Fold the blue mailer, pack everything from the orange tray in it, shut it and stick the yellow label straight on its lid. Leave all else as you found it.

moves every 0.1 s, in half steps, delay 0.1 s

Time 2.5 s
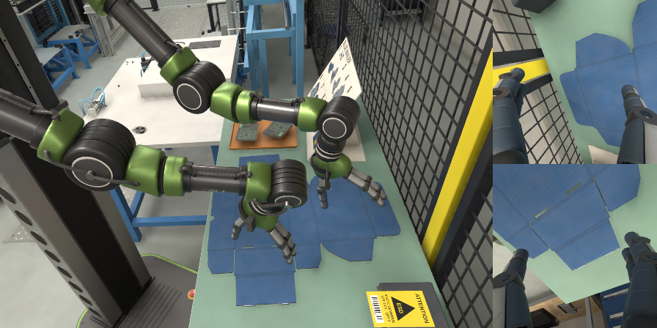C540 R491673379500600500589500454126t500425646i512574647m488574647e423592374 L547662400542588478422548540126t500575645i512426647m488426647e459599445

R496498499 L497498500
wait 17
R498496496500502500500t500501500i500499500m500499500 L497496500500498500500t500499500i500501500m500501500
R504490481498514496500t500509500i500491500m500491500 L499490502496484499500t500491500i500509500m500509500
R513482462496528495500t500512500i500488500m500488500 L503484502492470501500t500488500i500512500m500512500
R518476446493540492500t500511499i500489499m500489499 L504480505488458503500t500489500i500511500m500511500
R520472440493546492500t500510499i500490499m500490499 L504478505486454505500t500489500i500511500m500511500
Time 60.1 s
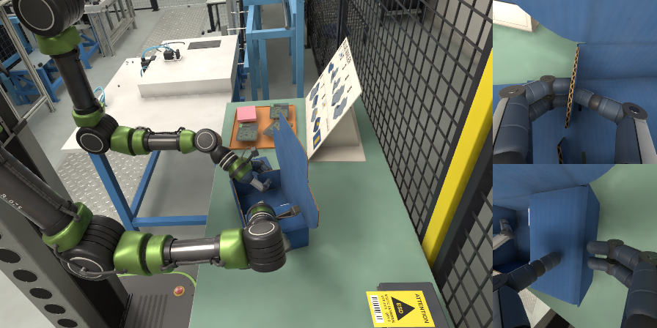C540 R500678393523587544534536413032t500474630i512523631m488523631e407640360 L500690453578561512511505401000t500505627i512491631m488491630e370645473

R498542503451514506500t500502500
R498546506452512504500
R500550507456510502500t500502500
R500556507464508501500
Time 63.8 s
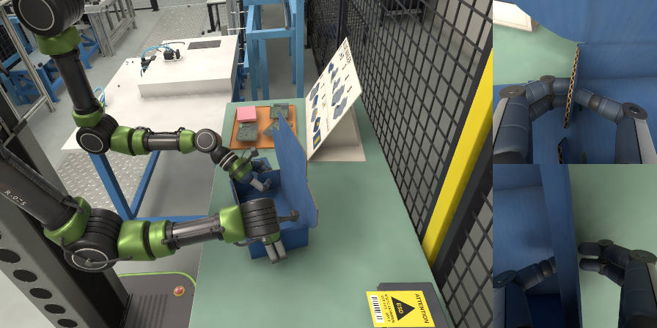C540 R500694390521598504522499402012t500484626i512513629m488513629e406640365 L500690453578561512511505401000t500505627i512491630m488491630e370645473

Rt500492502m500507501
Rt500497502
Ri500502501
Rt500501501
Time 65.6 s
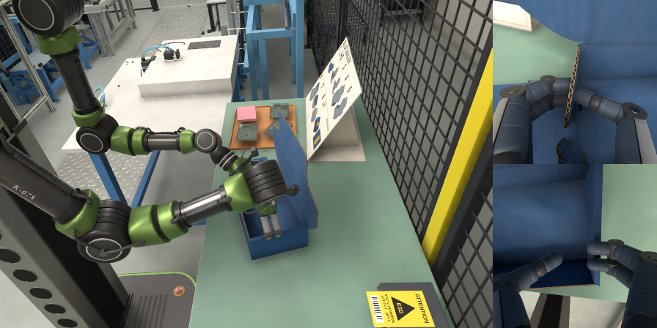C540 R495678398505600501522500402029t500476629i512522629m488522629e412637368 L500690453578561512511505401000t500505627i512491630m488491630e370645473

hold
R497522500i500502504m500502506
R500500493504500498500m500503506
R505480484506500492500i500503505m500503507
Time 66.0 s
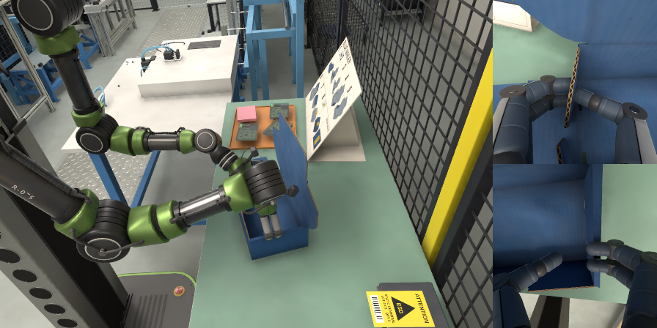C540 R496679397506600500521498402029t500476629i512522628m488521627e412637368 L500690453578561512511505401000t500505627i512491631m488491630e370645473

R513482469509500482500
R521496458509500474500m500505505
R518530459506500475500m500508504
R511564471i500499499m500507503
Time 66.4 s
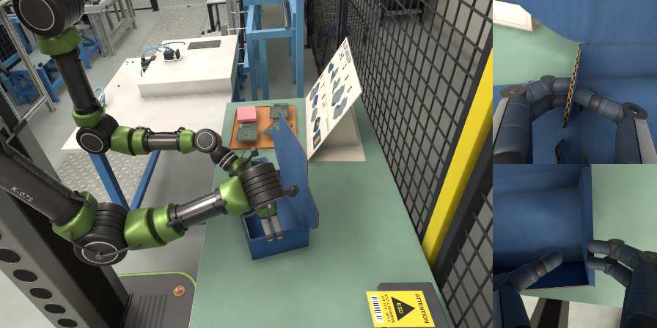C540 R497677394513599502521500402029t500476629i512524633m488520632e410639366 L500690453578561512511505401000t500505627i512492631m488491630e369645473

R505562486i500499498m500502499
Ri500499498m500498497
R498516499m500497497
Rm500498498
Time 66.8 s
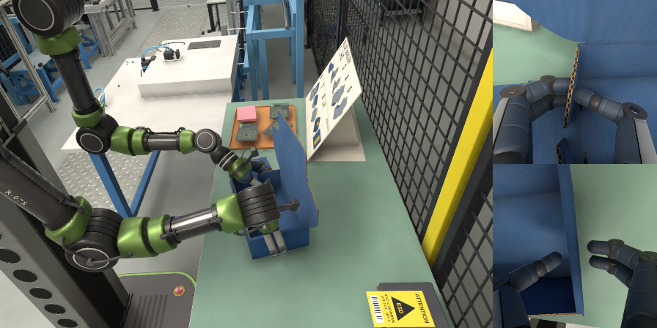C540 R499685391520598504521500402031t500476629i512523631m488525633e406640365 L500690453578561512511505401000t500505627i512491631m488491630e369645473

hold
hold
Rt500504500i500496500m500495500 L497506498501500496500t500489492i500510493m500512494
Rt500505500i500495500 L497500500500500500500t500496497i500504498m500505498
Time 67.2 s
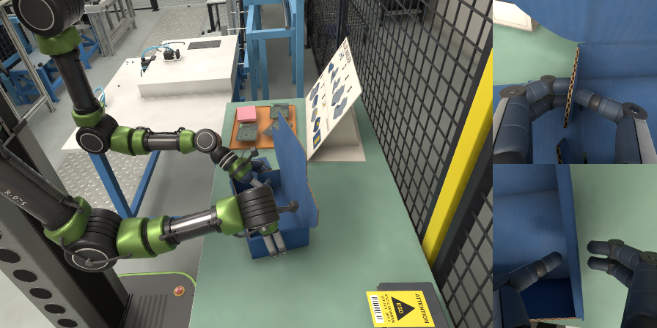C540 R499686391520598504521500402030t500476629i512523631m488523631e406640365 L500690453578561512511505401000t500505627i512491631m488491630e369645473

R500498500t500505500i500495500m500495500 L497498500t500501500i500499500m500499500
Rt500505500i500495500m500494500 Lt500502500i500498500m500498500
Rt500505500i500495500m500495500 L497498500t500503500i500497500m500497500
Rt500505500i500495500m500495500 L497492500t500503500i500496500m500497500
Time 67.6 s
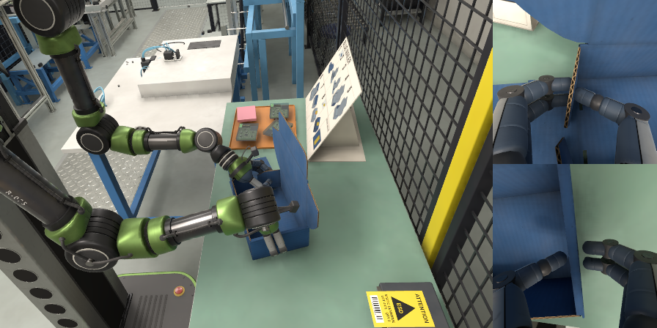C540 R499686391520598504521500402017t500482629i512517631m488516631e406640365 L500690453577562512511505401001t500507628i512489631m488489630e369645473

Rt500505500i500495500m500494500 L491468498t500514501i500489500m500488500
Rt500505500i500495500m500494500 L481440499500500500500t500521501i500482499m500481500
Rt500505500i500495500m500499499 L463420500497494508500t500521501i500483499m500483500
Rt500501500i500499500m500498499 L445416504491488518500t500513501
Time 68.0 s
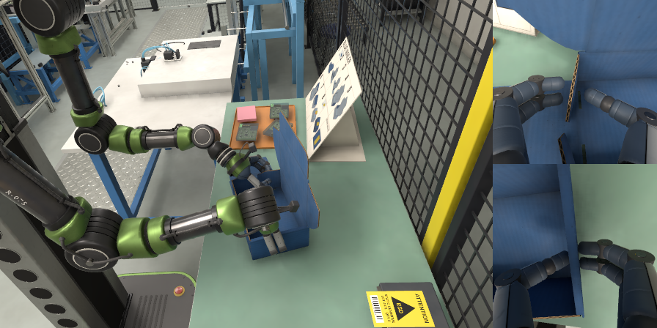C540 R499686391520598504521500402007t500487630i512512631m488511632e406640365 L499684452578562512511505401031t500524629i512476631m488475631e368645473

Rt500507495i500495497m500493496 L436428510486486529500
R497500498t500514489i500490493m500487493 L437442515481490536500i500498500
R488500486500506500500t500518485i500486490m500484490 L449460522476500539500
R477500473500512500500t500517487i500487492 L463470527473510540500
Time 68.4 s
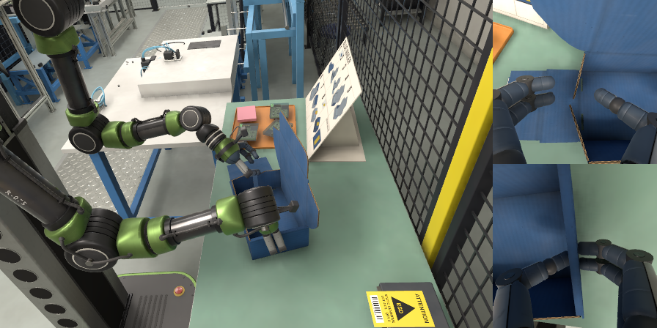C540 R499686391520598504521499402004t500489628i512510630m488510630e406640365 L489674454567574511516499401048t500533630i512468630m488468631e364645474

R470500463501518498500 L479478532471518536500
R465498457501520498500t500516488 L488484533469526532500
R463498455500520500500 L497492538468530526500
R463498455500520500500 L502500544468534523500
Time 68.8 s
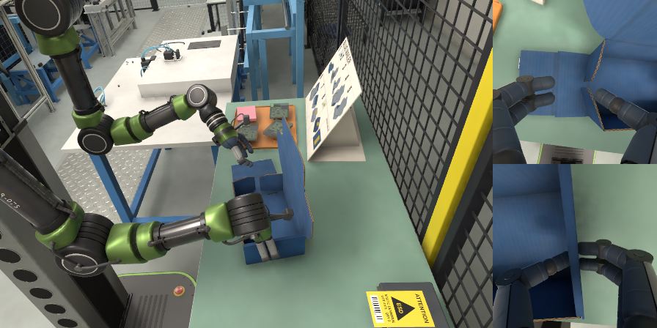C540 R495686385521598502512500401004t500490628i512510630m488510630e401642363 L485671458551585492508486401048t500533630i512468630m488468631e370645472

R463500455500522500500 L504516555467534515500
R464500458503520500500 L507530565465536507500
R472500467507516500500 L509544576464536495500
R482500477514508501500 L509548579466532489500
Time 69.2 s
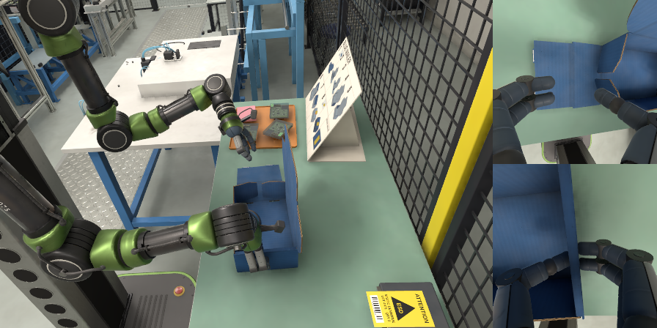C540 R489686378521598500501500400004t500490628i512510630m488510630e393644362 L486674466541585468491468406048t500533630i512468630m488468631e382645474

R492502484519504501500 L506538559476522489500
R497504488520500500500
R499502492516500499500
R499502494 L499502502498502499500
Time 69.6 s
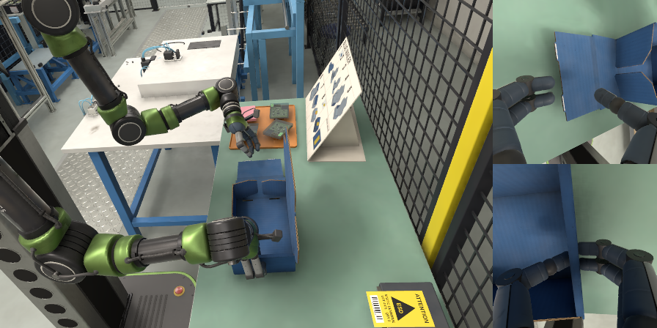C540 R488686376520598509499509400004t500490628i512510629m488510630e391644361 L487679475540578452478457412048t500533630i512468630m488468631e390644480

hold
R498502499
hold
hold
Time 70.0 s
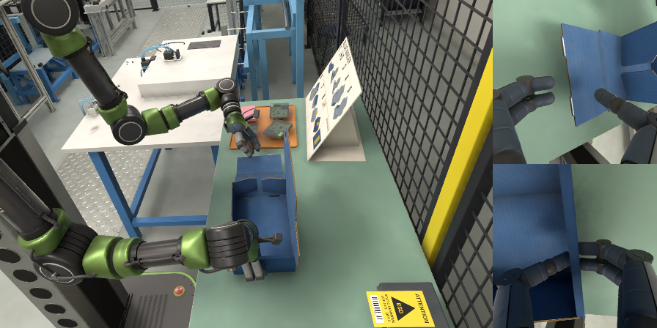C540 R488687375521597511499512401004t500490628i512510629m488510630e391644360 L487680475540578451478457413048t500533630i512468630m488468631e391644480

hold
R498504499 L500472463510496507500
L503446425519490514500
R498506499 L504424391529488521500
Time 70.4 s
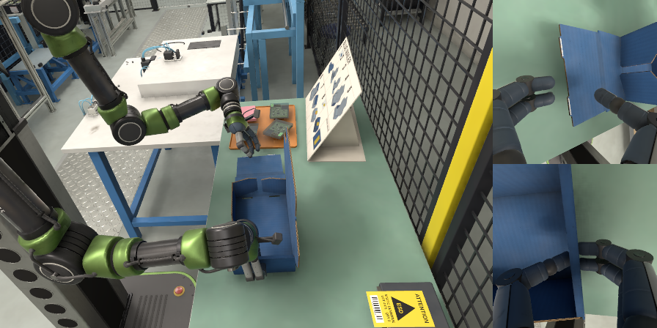C540 R488687375521597511499512401004t500490628i512510629m488510630e391644360 L487678473539579453479458412048t500533630i512468630m488468631e391644480

R498508499 L497424376532486524500
L486440368533488527500
L471464364530490530500
L461488367529492531500
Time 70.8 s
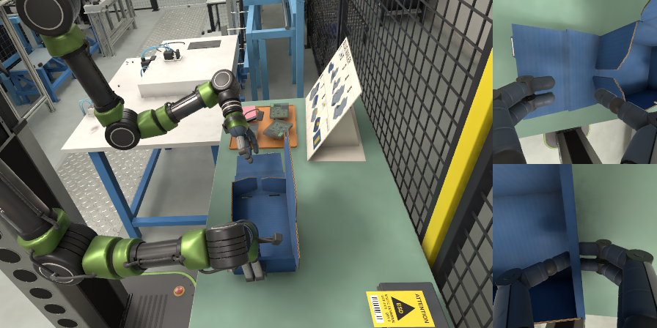C540 R488687375521597511499512401003t500490627i512510629m488510630e391644360 L487669456531590469489471405048t500533630i512468630m488468631e389644475

Rt500515490i500486492m500485492 L460510376525492531500
L472536407518494523500
L486554438511496516500
L500550456
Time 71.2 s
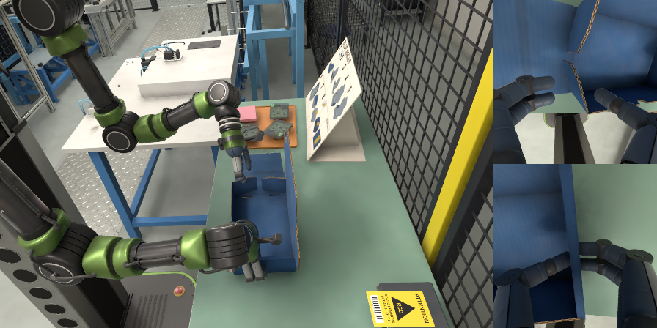C540 R488687375521597511499512401003t500490627i512510629m488510630e391644360 L481670436516598485498485401048t500533630i512468630m488468631e391644471

L511534458
L514518453
L514510448
L508508446
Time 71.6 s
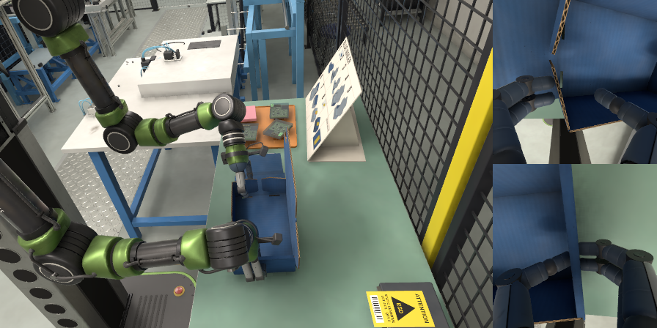C540 R488687375521597511499512401003t500490627i512510629m488510630e391644360 L482676430513598487498487401048t500533630i512468630m488468631e392644470

L500506446
L489508447
L480508450
L472506454m500501500
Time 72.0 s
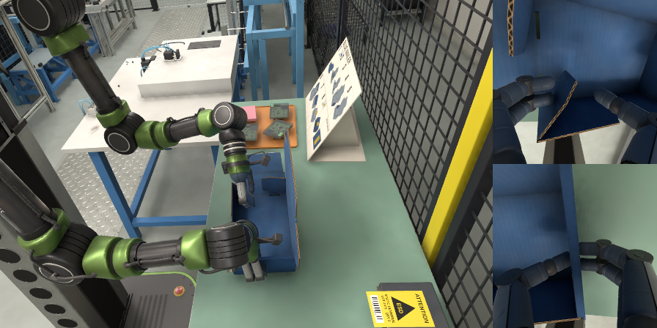C540 R488687375521597511499512401003t500490627i512510629m488510630e391644360 L482677420513598487498487401048t500533630i512468630m488467631e394644468

L464506461
L470504473
L486498489m500502500
L513474517
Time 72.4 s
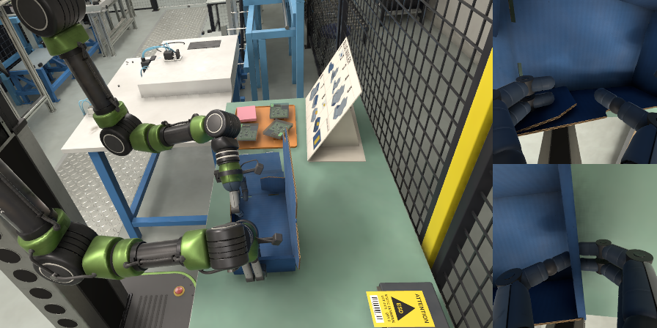C540 R488687375521597511499512401003t500490627i512510629m488510630e391644360 L478678415513598486498487401048t500533630i512468630m488467631e391644467

L535446541498500499500
L540418560498500496500
L533404569496500492500
L524422589492502487500
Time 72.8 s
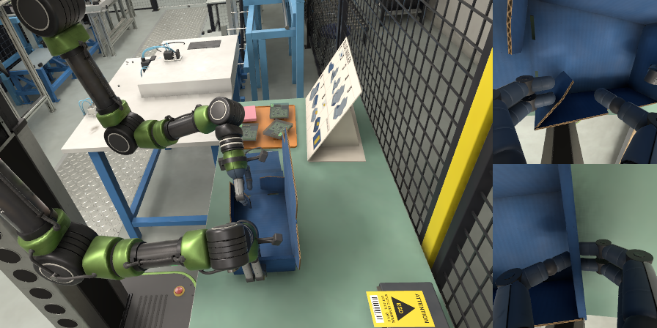C540 R488687375521597511499512401003t500490627i512510629m488510630e391644360 L482670420514598485498485401047t500533630i512468630m488469631e394644467

L521448610490502480500m500499500
L521474627487504478500
L520490634485504474500
L514506637480506473500
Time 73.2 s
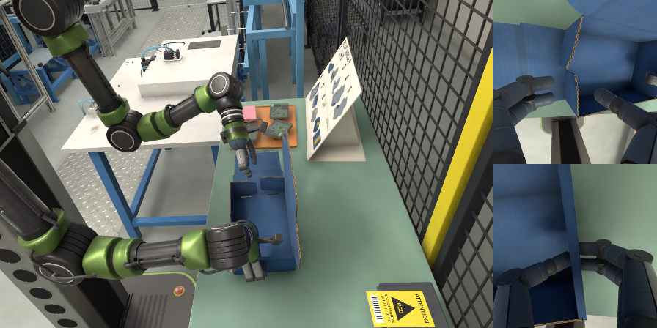C540 R488687375521597511499512401003t500490627i512510629m488510630e391644360 L486661437524595479495480402048t500533630i512468630m488468631e394644471

L505522635476508475500
L499538633475510477500
L495552628473510480500
L494568620471512481500
